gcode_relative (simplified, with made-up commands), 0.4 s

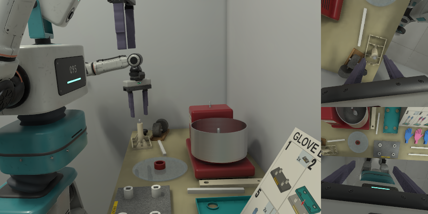R 300 56 1285, 0 0 -100, 0 -100 0, 128. L 236 534 958, 0 0 -100, -81 -59 0, 60. Base. Camera 476 -790 1281, -10 97 -22, 99 9 -5

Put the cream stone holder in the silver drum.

T2 G91 G1 X0.2 Y-0.1 Z-17.3
